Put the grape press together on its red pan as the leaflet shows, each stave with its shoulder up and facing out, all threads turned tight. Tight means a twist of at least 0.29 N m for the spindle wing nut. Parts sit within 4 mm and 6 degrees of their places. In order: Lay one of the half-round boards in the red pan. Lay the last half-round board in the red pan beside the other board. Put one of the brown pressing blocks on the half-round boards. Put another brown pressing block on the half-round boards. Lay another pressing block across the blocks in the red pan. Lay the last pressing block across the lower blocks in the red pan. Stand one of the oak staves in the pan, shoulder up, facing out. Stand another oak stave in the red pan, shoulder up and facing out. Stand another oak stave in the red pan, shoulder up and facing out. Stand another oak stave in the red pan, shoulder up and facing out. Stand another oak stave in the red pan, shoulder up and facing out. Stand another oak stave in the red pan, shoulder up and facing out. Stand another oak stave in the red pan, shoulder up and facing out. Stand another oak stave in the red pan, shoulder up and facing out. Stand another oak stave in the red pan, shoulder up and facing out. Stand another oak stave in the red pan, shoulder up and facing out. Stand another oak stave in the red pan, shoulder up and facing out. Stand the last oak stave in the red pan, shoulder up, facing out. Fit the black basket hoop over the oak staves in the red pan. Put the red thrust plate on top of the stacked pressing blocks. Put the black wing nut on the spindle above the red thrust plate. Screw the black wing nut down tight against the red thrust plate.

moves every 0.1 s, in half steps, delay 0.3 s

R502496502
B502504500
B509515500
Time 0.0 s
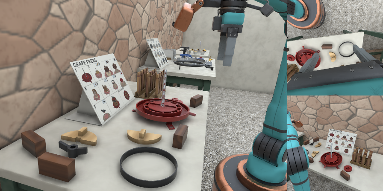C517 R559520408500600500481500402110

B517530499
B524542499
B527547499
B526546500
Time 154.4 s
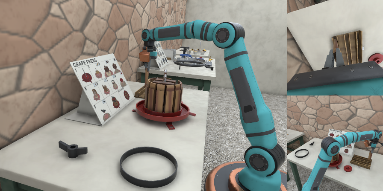C517 R509569620500600500595500470008

R527394465500482500500
R553406432500472500500
R576426400500462500500
R594454375500458500500
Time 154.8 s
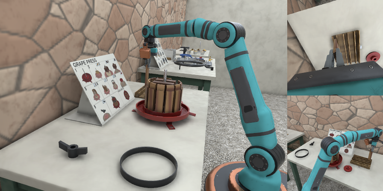C517 R509561619500600500596500472008

R602470364500454500500
R604480361500454500500
R602484360500454500500
R595486355498454498500
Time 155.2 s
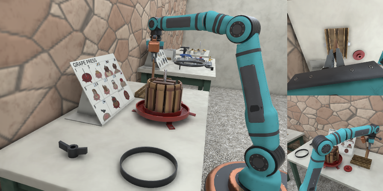C517 R520551604499600500600501491008

R585486348498454498500
R568486340498454498500
R555484334500454500500
R543484331500454500500
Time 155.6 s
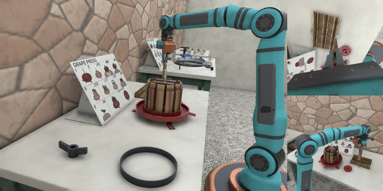C517 R536549583499600500599501516008

R536484329500454500500
R530488329498454499500
R526494330498454499500
R512510342497458501500
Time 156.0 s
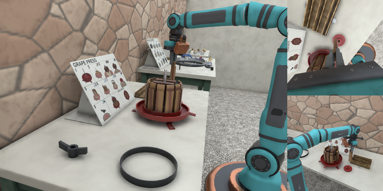C517 R544547557500600501592500540008

R497528360497462501500
R480538394497474500500
R474538427
R477526459
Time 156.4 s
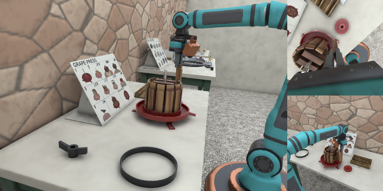C517 R548547532500600501579500561008

R488512481500498500500
hold
hold
hold
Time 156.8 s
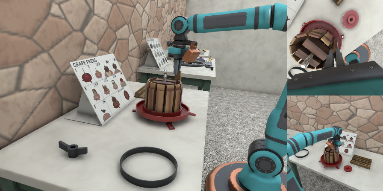C517 R544553520500600500574500568008

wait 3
R501498501
hold
hold
R491508492
R484518485
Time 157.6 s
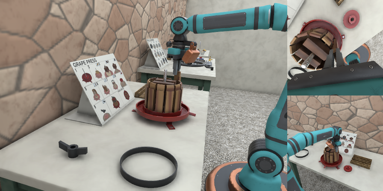C517 R544553520500600500573500568008

R482534484
R488542489
R496542496
R501536499
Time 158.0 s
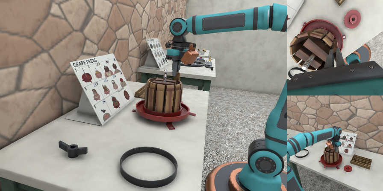C517 R542555519500600500573500568008

R503526500
R501516499
hold
hold
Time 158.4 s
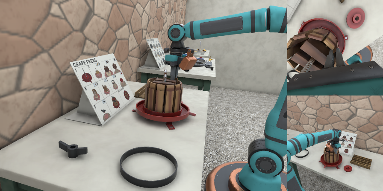C517 R541562518500600500573500568008

hold
R503498500500500500510
R503498500500500500506
hold
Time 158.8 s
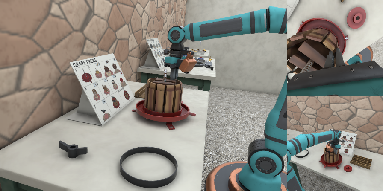C517 R541564518500600500573500568008

hold
R501492499
R501470499
R501440499
R501406493
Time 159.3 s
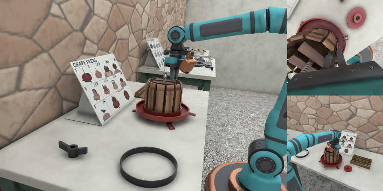C517 R541564518500600500573500568014

R503388479500498500500
R506398435500496500500
R509426391500494500500
R511476351500492500500
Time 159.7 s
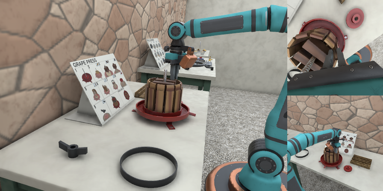C517 R541557518500600500573500568014

R512520334500492500508
R509558330500492500500
R505576330499492501500
R498586333499492501500
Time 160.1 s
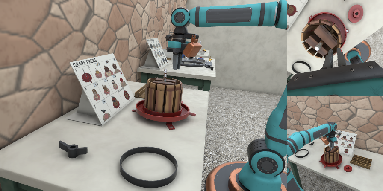C517 R542544505500600501572499570014

R490588334497492500500
R482588335497492500500
R472588335497492500500
R465588337496492501500
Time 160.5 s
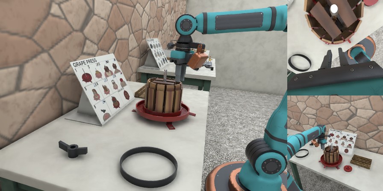C517 R542554479500600502569499573022

R457590337496492501500
R451588341496492501500
R446588344497492500500
R444586349498492501500
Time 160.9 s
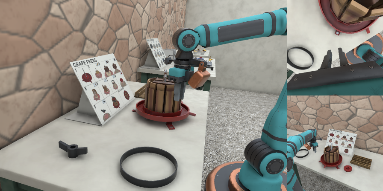C517 R538568454500600501566499575022

R446580358498492501500
R453566381
R464550409
R479530443
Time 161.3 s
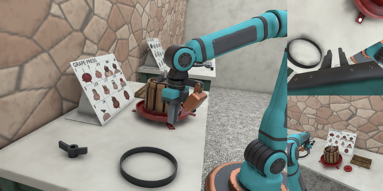C517 R530582430500600501563499578022

R491514472497498500500
hold
hold
hold
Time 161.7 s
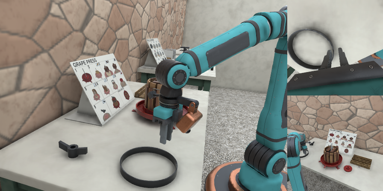C517 R523591414500600501561499579022

R501518502
R501536502
R501548502
R501546502
